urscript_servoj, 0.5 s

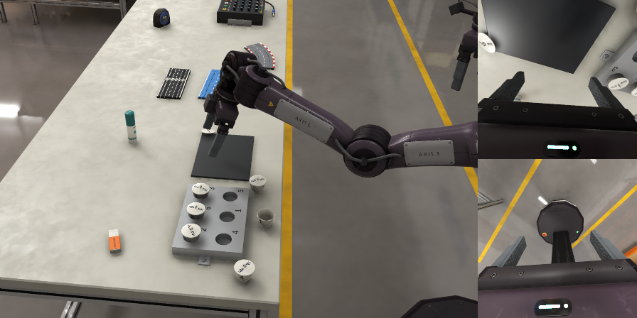R joints 143 16 -93 114 -78 51 -168, 307 8 256, 0 0 -100, 0 -100 0, 110. L joints 62 26 6 47 -40 -95 -106, 679 510 88, 19 27 -94, -86 52 -3, 110. Torso joints 649. Camera -151 1139 797, 60 -53 -60, -64 -77 3
servoj([2.5000, 0.2869, -1.6145, 1.9911, -1.3614, 0.8975, -2.9282]) # right
rq_move(0) # right
servoj([1.0755, 0.4581, 0.1130, 0.8119, -0.7024, -1.6567, -1.8577]) # left
rq_move(0) # left
set_torso([0.649])

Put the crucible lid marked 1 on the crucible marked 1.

servoj([2.5010, 0.2840, -1.6131, 1.9892, -1.3618, 0.8989, -2.9269]) # right
servoj([1.1983, 0.3757, -0.2266, 0.6328, -0.4976, -1.4469, -1.9201]) # left
